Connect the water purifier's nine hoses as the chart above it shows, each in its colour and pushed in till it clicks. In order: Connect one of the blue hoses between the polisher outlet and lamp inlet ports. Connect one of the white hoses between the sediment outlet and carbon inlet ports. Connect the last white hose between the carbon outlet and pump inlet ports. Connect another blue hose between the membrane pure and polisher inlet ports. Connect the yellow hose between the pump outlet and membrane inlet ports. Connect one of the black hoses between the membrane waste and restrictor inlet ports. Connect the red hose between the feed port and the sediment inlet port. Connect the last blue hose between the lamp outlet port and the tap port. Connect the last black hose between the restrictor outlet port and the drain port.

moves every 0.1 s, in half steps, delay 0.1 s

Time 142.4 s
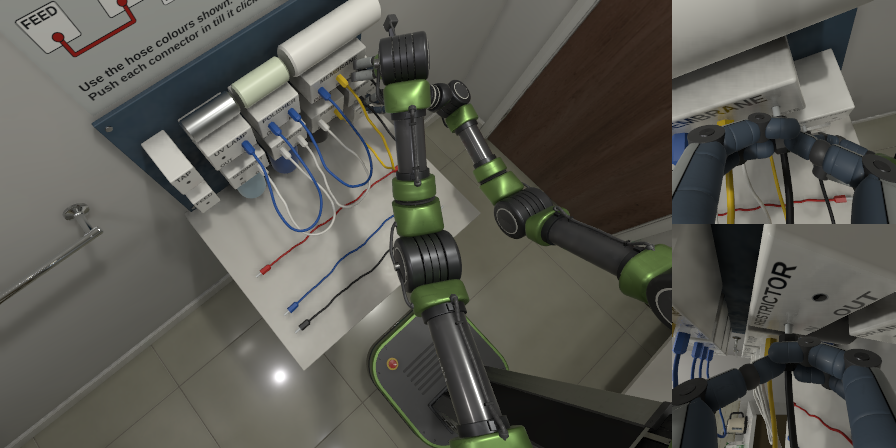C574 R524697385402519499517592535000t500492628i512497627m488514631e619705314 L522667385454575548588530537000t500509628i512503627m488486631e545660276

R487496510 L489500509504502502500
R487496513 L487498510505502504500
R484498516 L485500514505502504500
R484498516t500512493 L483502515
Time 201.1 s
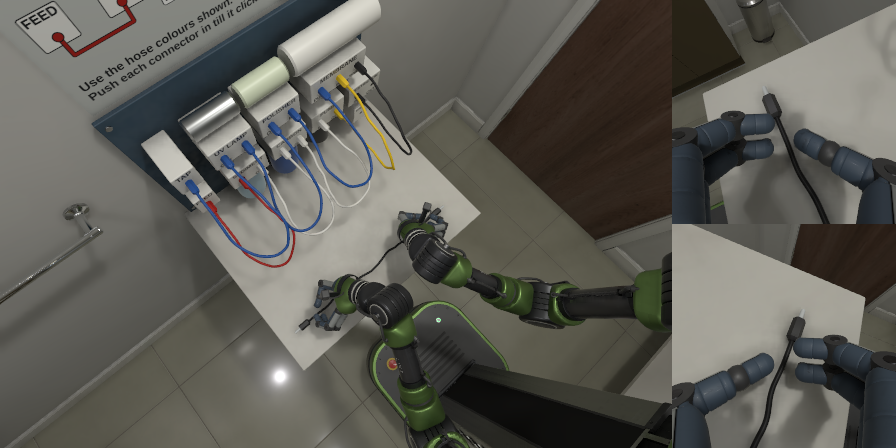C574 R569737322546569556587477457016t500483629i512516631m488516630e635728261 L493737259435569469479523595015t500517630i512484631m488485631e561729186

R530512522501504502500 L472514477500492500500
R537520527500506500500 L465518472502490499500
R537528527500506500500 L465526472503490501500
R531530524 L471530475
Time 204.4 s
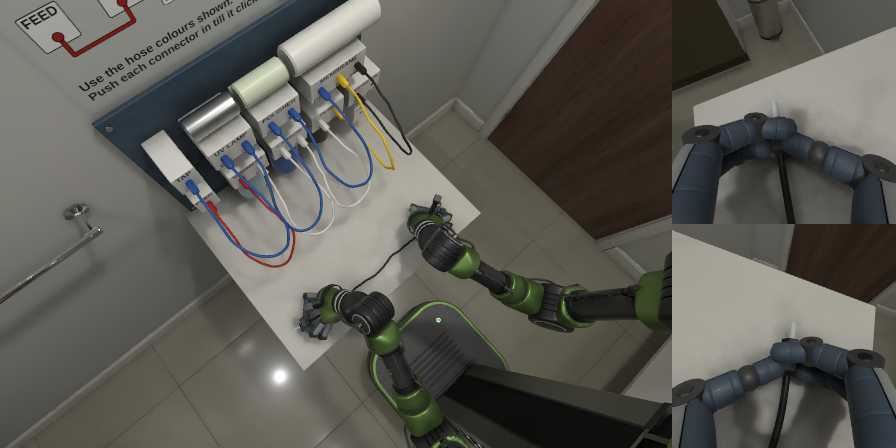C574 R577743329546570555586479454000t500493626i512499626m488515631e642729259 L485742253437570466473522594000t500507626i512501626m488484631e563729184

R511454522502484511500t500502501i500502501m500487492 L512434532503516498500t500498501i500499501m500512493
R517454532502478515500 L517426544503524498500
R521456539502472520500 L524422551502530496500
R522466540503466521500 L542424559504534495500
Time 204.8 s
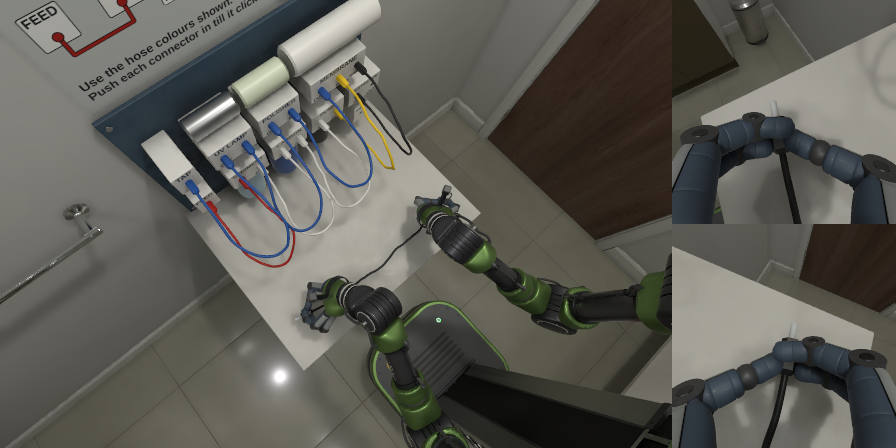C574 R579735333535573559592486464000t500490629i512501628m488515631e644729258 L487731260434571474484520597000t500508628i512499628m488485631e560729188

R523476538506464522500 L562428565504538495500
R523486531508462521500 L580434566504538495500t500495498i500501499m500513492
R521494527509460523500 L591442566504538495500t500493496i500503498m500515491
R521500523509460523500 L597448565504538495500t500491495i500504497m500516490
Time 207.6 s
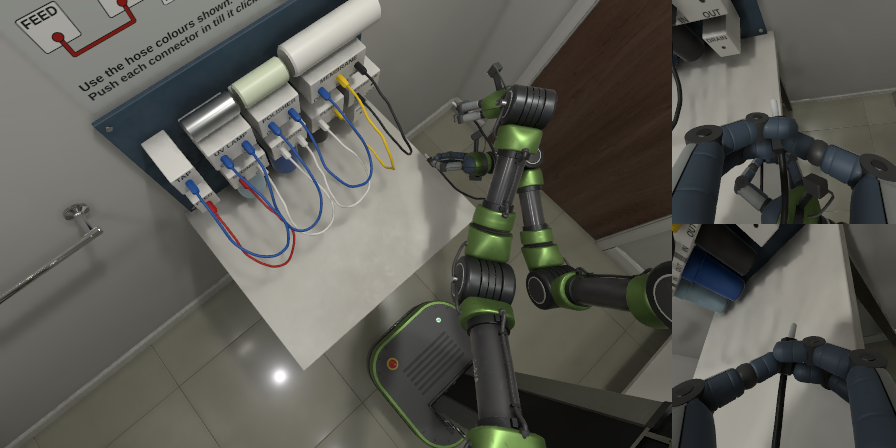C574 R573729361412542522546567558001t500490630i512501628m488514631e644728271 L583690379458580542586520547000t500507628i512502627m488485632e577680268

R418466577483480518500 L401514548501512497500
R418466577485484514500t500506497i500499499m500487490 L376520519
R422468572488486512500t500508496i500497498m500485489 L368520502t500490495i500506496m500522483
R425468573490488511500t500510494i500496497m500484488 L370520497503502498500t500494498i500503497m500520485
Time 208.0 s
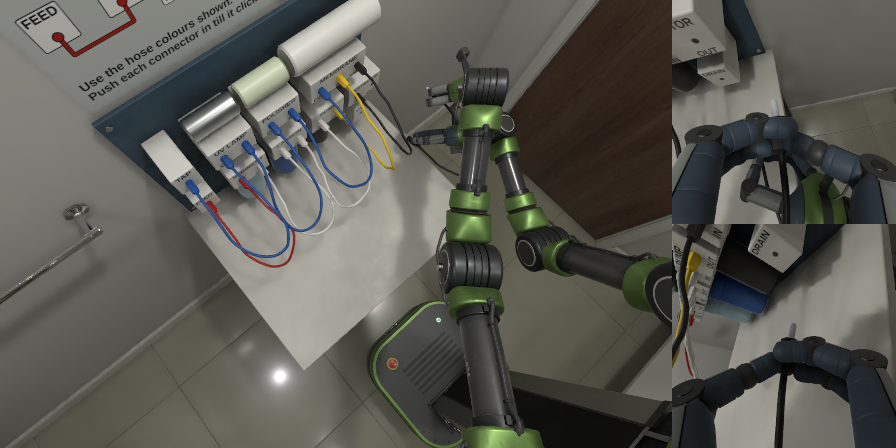C574 R558724375406534506531578554001t500490630i512501627m488514631e637721295 L566693388462581544589519541000t500507628i512502627m488485632e568672274

R428470571491490508500t500511494i500495497m500483488 L375520498t500497500i500501499m500517488
R436476564492494507500t500512492i500494496m500481486 L391516505i500500499m500516490
R445482556493496504500t500513492i500494496m500480485 L410514510
R459488541 L437506512i500501499
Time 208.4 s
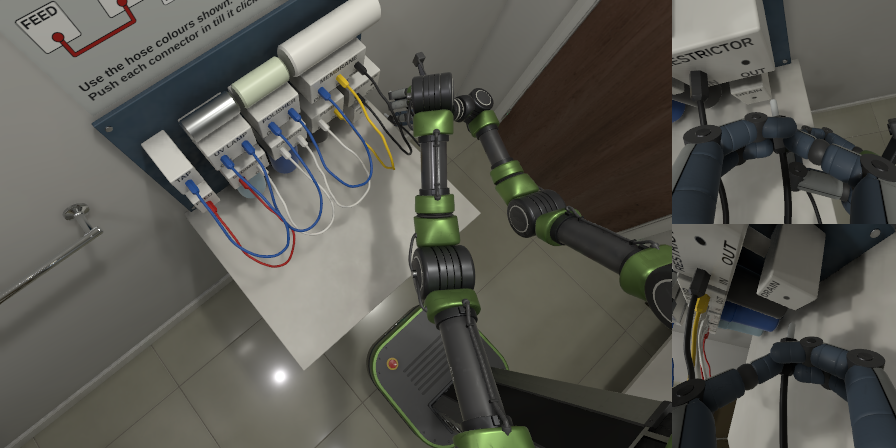C574 R545719388404528498523582552000t500491628i512499626m488514631e629709314 L545697389463581546590518541000t500508629i512500628m488485632e556674273

R473490528498498501500t500513493i500494496m500479484 L460502510
R485494514 L478498506
Rt500509496i500496498m500481486
Rt500505500i500499500m500484489
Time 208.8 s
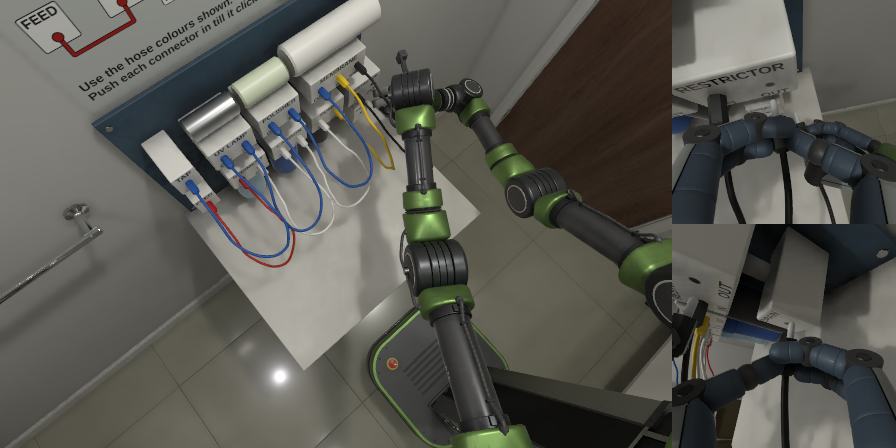C574 R540718394404527496521584551000t500492628i512498626m488514631e624699323 L537698391463581546590518541000t500508630i512500628m488485632e552670274

Rt500503500i500501501m500486491
hold
hold
hold
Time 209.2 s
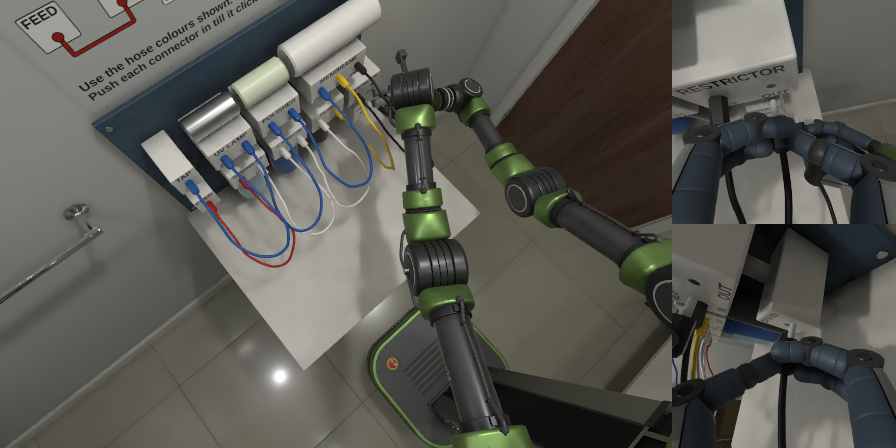C574 R540718394404527496522583551000t500490630i512499628m488514631e624698324 L537697391463581546590518541000t500508630i512500628m488485632e552669274

R499496494
R498496492 L500498493
hold
hold
hold
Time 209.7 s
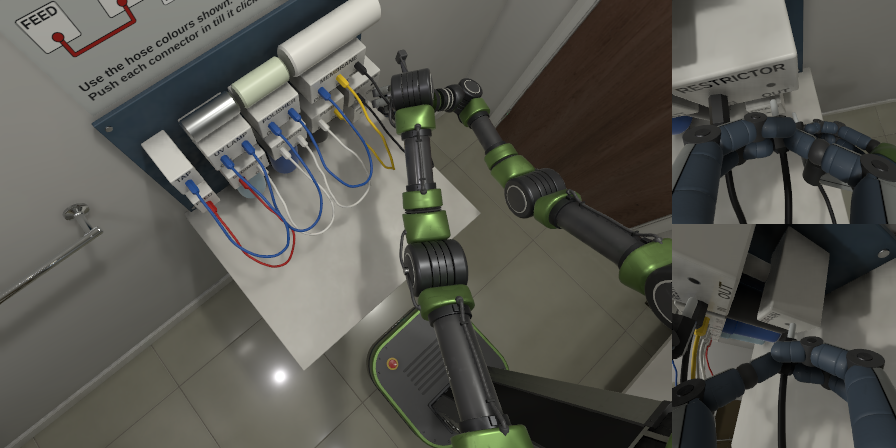C574 R540718393404527496522583551000t500490630i512499628m488514631e624699323 L537698391463581546590518541000t500508630i512500628m488485632e552670274

R491502489500502500500
R481506481500504500500 L499496498501502502500
R469510472501506502500 L497494499
R463512469503508501500 L497494499504504502500
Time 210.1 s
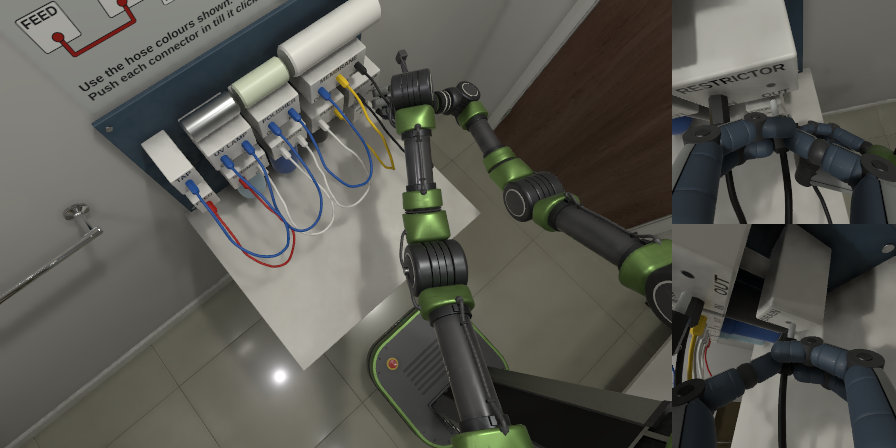C574 R538719392404527498523584550000t500490630i512499628m488514631e624700322 L537697391463581546590518540000t500508630i512500628m488485632e552670274

R464512471503506501500 L497494502
R470508478503506501500 L497496502504504502500
R479504489501504502500 L493496504
R487500498 L493498504
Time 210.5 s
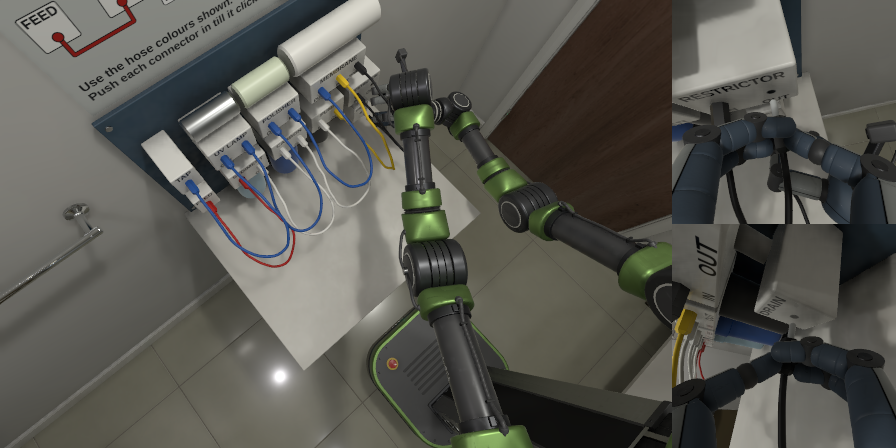C574 R532721387404527502524583551000t500490630i512499628m488514631e622705316 L537697392463579548590519539000t500508630i512500628m488485632e551669274

R491498505 L491498505
R493496504 L493498504
R493496504 L493496504
R495498503 L494496501
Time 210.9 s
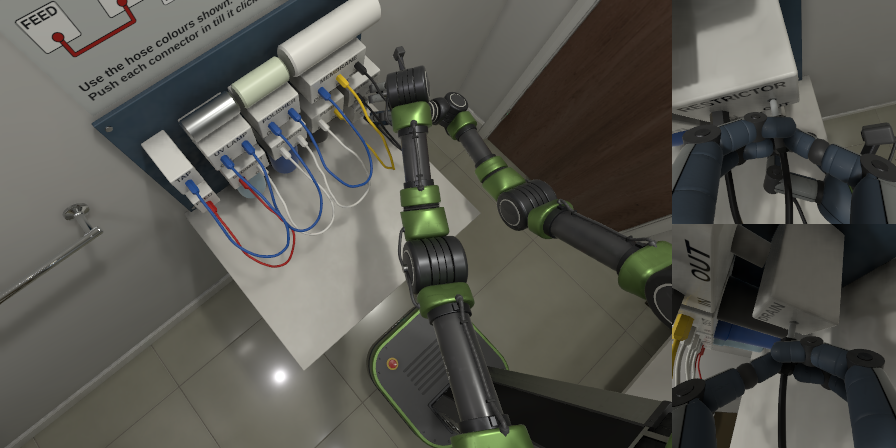C574 R530721389404526502524583550000t500490630i512499628m488514631e621703317 L535697394463579549590519538000t500509630i512500628m488485632e551667275

R495498503 L494498501
R495498503 L494498501
R496496500
Rt500506497i500499499m500486490 Lt500493497i500503498m500517489
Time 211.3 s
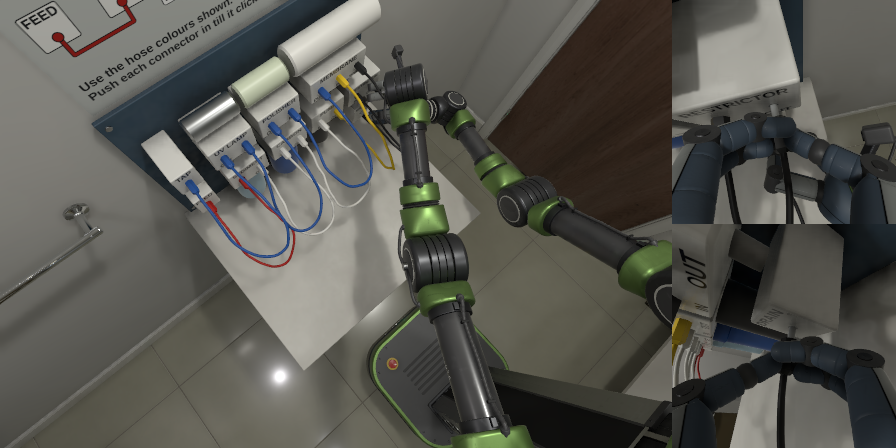C574 R529721390404526502524583550000t500490630i512499628m488514631e620701319 L535697395463579549590519539000t500509630i512500628m488485632e550665276

Rt500508496i500498498m500485489 Lt500491495i500504497m500518487
Rt500510494i500497497m500483488 Lt500489493i500505496m500519486
Rt500512493i500496496m500482487 Lt500487492i500506495m500520485
Rt500513492i500494496m500481486 Lt500486491i500507494m500522484
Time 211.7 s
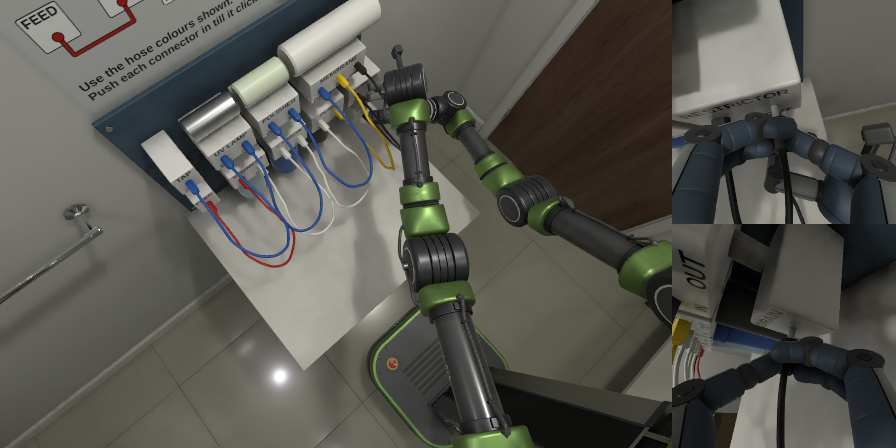C574 R529721390404526502524583550000t500490629i512499627m488514630e620701319 L534697395463579549590519539000t500508629i512501628m488485631e550664276

Rt500514491i500493496m500479485 Li500508494
Ri500494496 L499498498
Rt500514492i500494496 Lt500487493i500507495
R497496499 L497496499
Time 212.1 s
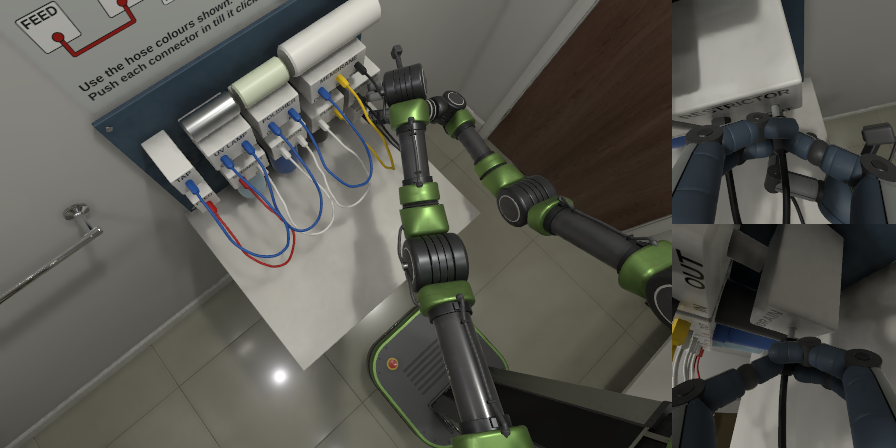C574 R529722390404526502524583550000t500491628i512497626m488514630e620701319 L534697395463579548590519539000t500507628i512502627m488485632e550664276

R494496501 L497496502504500502500
R491496505 L493498504507500503500
R490496506 L490498506508500505500
R486496508 L489498509508500505500m500523483
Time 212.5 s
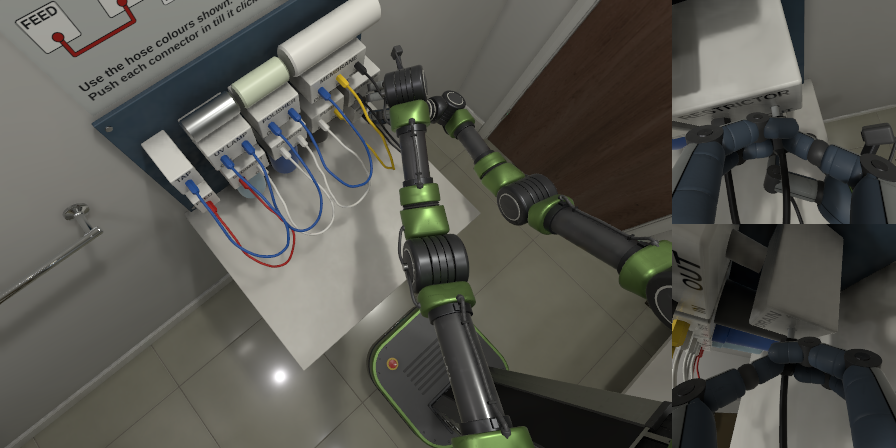C574 R529722390404526502524583550000t500491628i512497626m488514631e619700320 L534697395462578549590519539000t500507628i512502627m488485632e550665276

R486498508 L489498509508500505500
R488496507t500512493m500478484 L489496509510500508500
R487496510 L487498510512500509500
R487496513 L485498514511502507500
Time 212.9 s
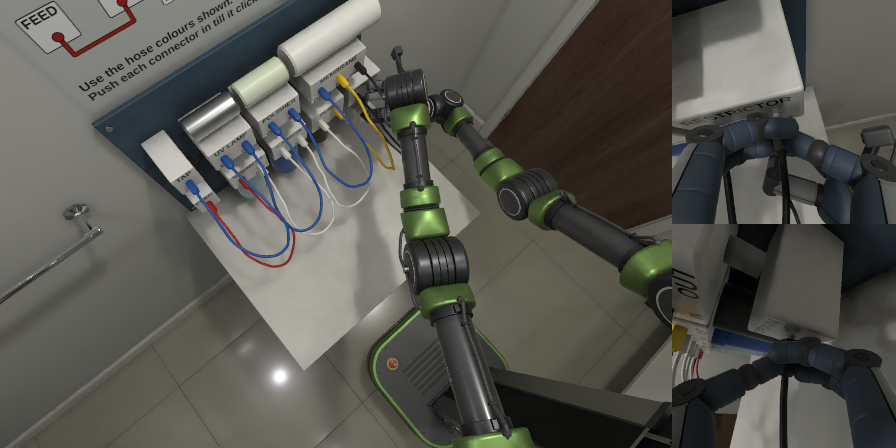C574 R527722391404526502524583550000t500492628i512497626m488514631e618697323 L533697396460575552589520540000t500507628i512502627m488485632e550666275

R485496514503502501500 L483498515509502507500
R483496515t500516488m500482491 L483496515508500505500
Lt500484487m500519490
L488496507
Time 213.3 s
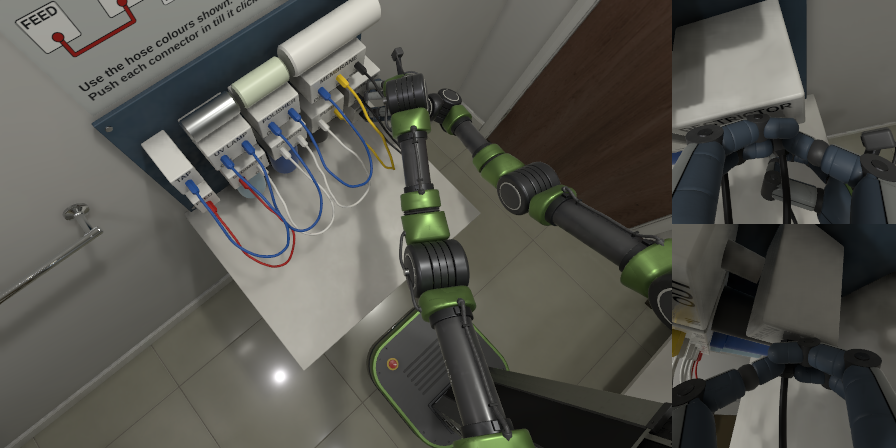C574 R526722392403526502524583550000t500492627i512497626m488514631e617694325 L532697397457571556589522541000t500507628i512502627m488485631e550668275

hold
hold
R495496503500500500500t500510494i500497498m500489495 L494498501t500490493i500504497m500513494
R498496497t500502499i500499500m500498499 L500498496502500499500t500498499i500501499m500503499
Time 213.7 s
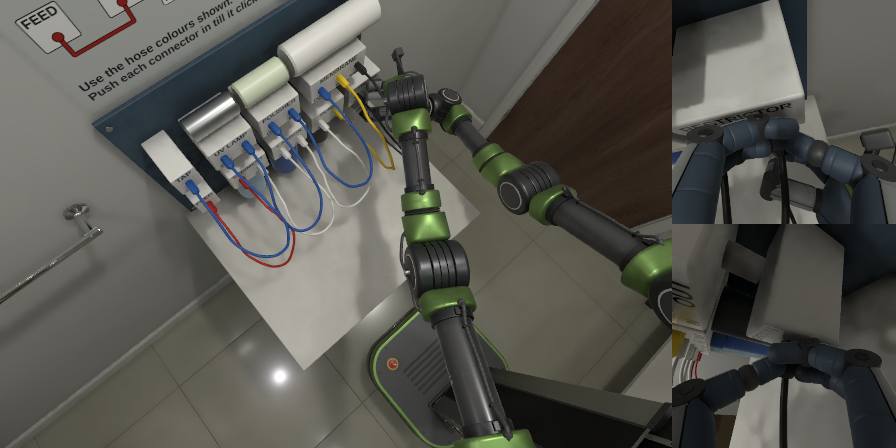C574 R526722392404526503524583550000t500492627i512497626m488515631e616693325 L532697398456570556588522541000t500507627i512502627m488484632e551668275

R500498493t500499500i500501500m500501500 L501498495t500501500i500499500m500499500
R500498493t500497500i500503500m500502500 L501500495t500503500i500497500m500498500
Rt500496500i500504500m500503500 L501500495500502500500t500504500i500496500m500497500
Rt500494501i500509501m500505500 Lt500506501i500491501m500494500
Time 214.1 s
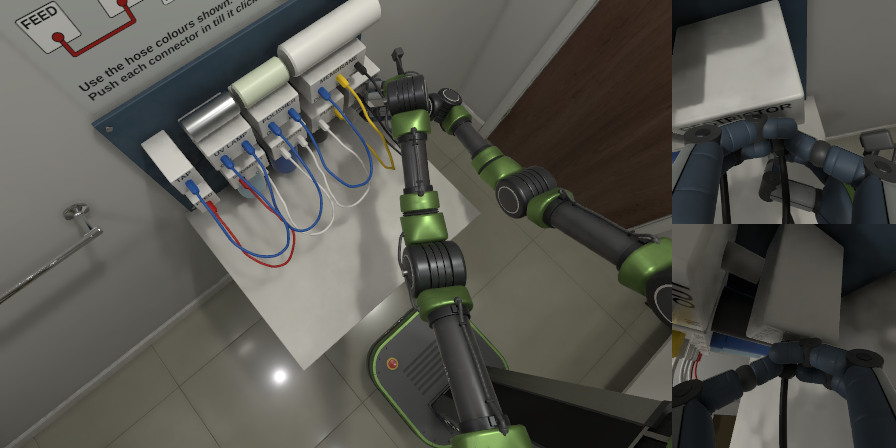C574 R526722392404526503524583550000t500490627i512498626m488516631e617696323 L532697398457570557588521542000t500509627i512501627m488483632e551671274

Rt500495502i500517504 Lt500506502i500486503m500495499
Rt500496502i500520505m500501500 Lt500506502m500498499
Ri500520506m500497500 Lt500503501i500489503m500501499
R501498495i500516505m500495500 L500498496i500491503m500503500
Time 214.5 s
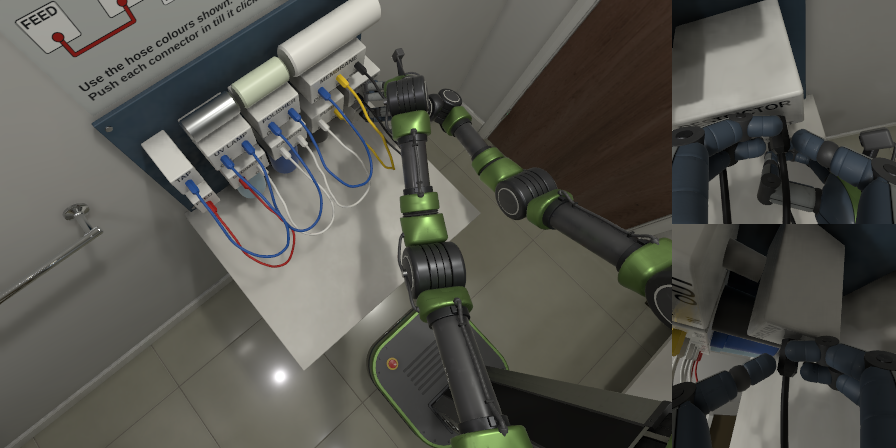C574 R526722392404526503524583550015t500485628i512513628m488520631e618697323 L533697397457570557589521541015t500516629i512489629m488478631e551671273

R509496492t500499501m500496500 L504492488i500492502m500505499
R523492491 L511484479i500494502m500505500
R542486489i500504502 L523474468i500499501
R558486491498502501500i500494500 L537464464i500503500
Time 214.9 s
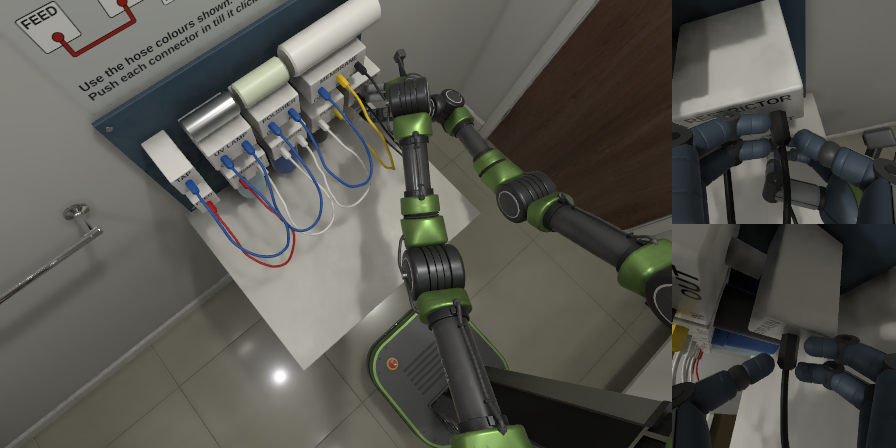C574 R529721391404526503524583550019t500484629i512525632m488516631e619699321 L534696395457570557589521541017t500516629i512481631m488483631e551673273

R557496513497508499500i500491499 L558472491504506500500
R544512541498514497500 L575484527509512499500i500503499
R526526566496518493500 L583504564511516498500
R517534574496520493500 L588510576511518498500
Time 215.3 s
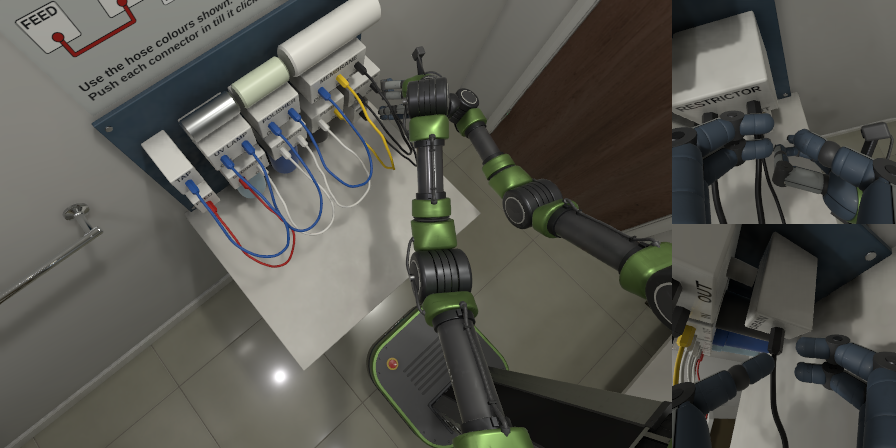C574 R538722395404527508528583548016t500484630i512517631m488515631e624703319 L545692396460568561591520538015t500516629i512484631m488484631e555676272

R535526551496516493500 L593504547509514499500
R564512517498510497500 L599488501506510499500
R590492471502500499500 L589472446503502501500
R601476439504492502500 L570460407497494502500
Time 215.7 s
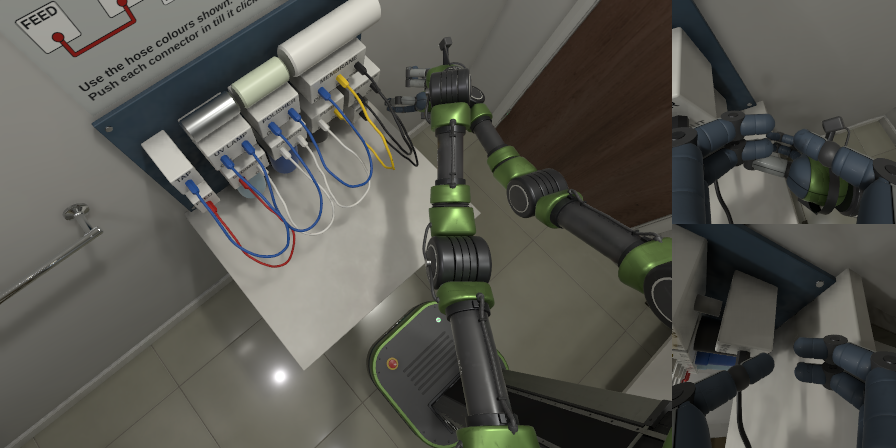C574 R546727404406531515534584543015t500484630i512516631m488515631e626700323 L562692404465566567593518531015t500516629i512484631m488485631e562667275

R601470420505486504500 L550458386493490504500
R598470415506484506500 L540460380493488504500
R596474412503484505500 L536470381490488503500
R597476409503486505500 L537478380490488503500
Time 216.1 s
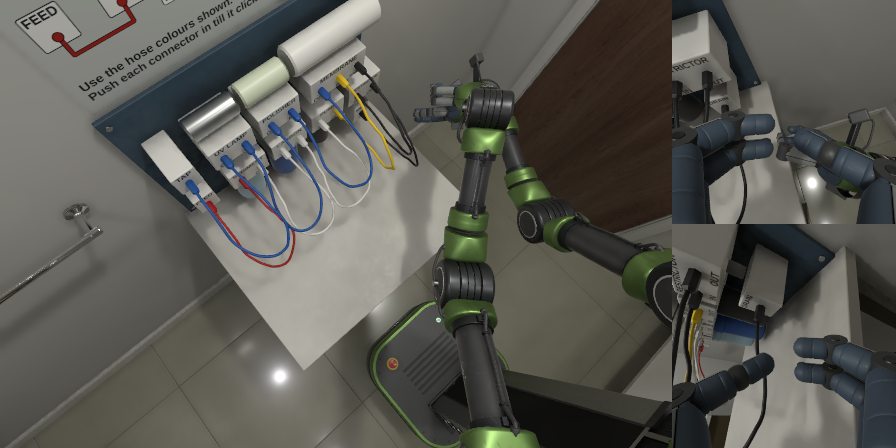C574 R564722391405528509529583548015t500484630i512516631m488515631e636712310 L572685384461567563591520535015t500516629i512484631m488485631e569683268

R597482405502490503500 L530496379490490503500
R592488405 L520512378492492502500
R581494414499494503500 L499524386495494499500
R569496428 L483526398498494497500
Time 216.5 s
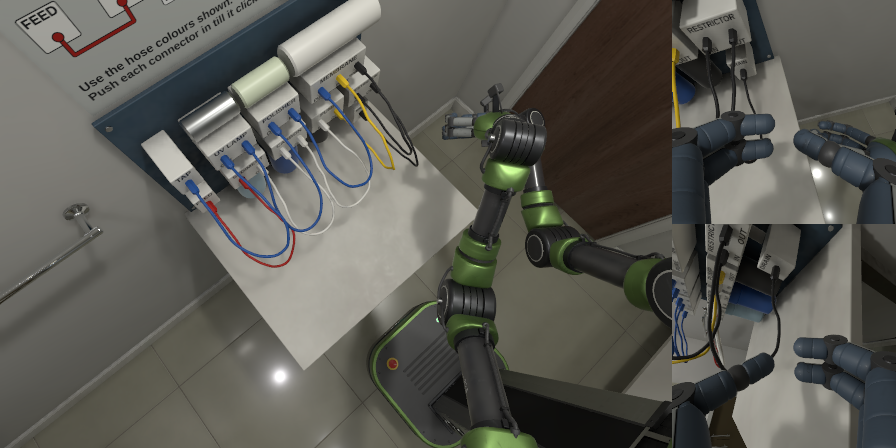C574 R582719374404527505526583550015t500484630i512516631m488515631e643721296 L577685363457569558589523539015t500516629i512484631m488485631e573695258

R553496445 L475524419500496496500
R539498460 L477518439501496497500
R523498477 L486510464
R512498488
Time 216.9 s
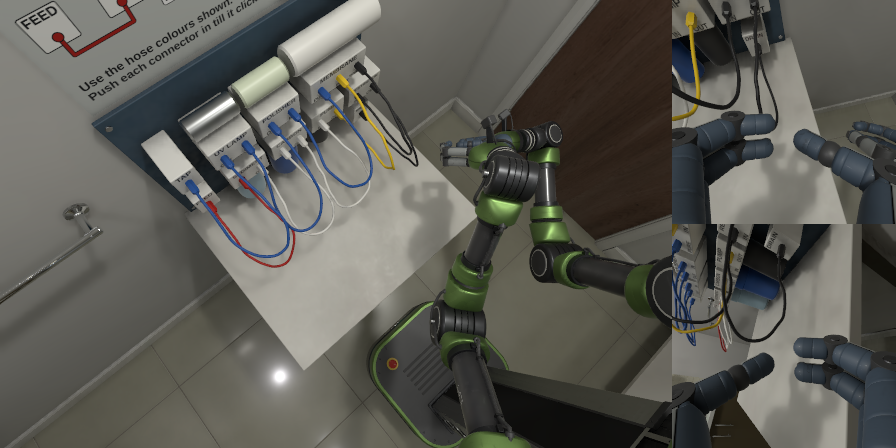C574 R591719365404526503524583550015t500484630i512516631m488515631e647725286 L573689349457570557589521541015t500516629i512484631m488485631e571705249

L497500495
R501498497500498500500 L498500497
hold
hold
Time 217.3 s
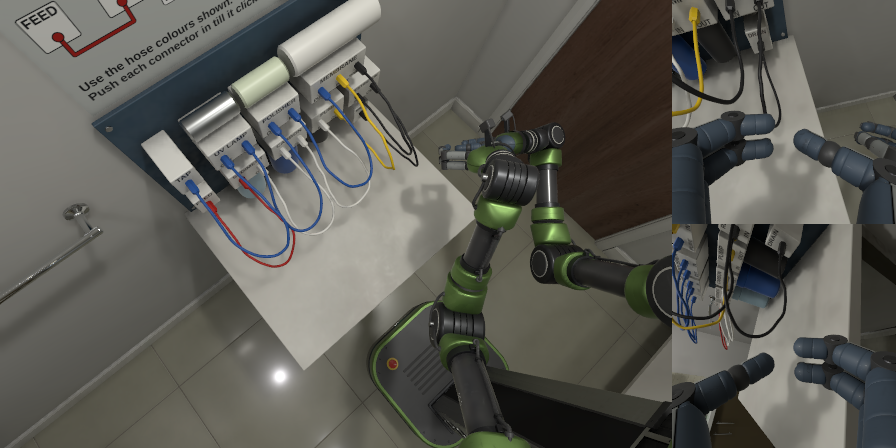C574 R592719365403526503524583550015t500484630i512516631m488515631e647725285 L573690348457570557589521541015t500516629i512484631m488485631e571707247

R498498497
hold
hold
hold
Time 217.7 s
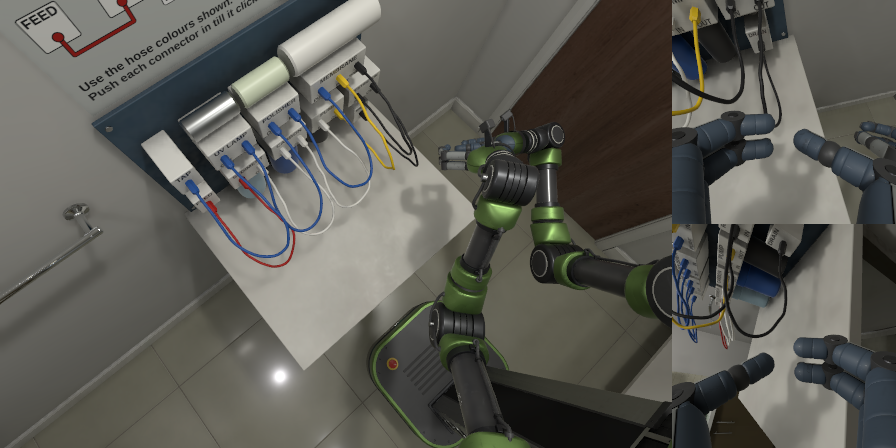C574 R592719364403526502524583550015t500484630i512516631m488515631e647725286 L573690348457570557589521541015t500516629i512484631m488485631e571707247

hold
hold
hold
hold
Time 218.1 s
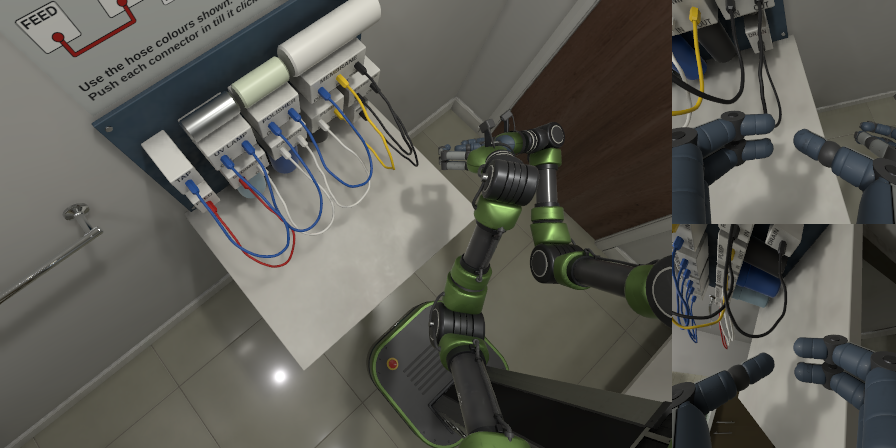C574 R592719364403526502524583550015t500484630i512516631m488515631e647725286 L573690348457570557589521541015t500516629i512484631m488485631e571707247

done
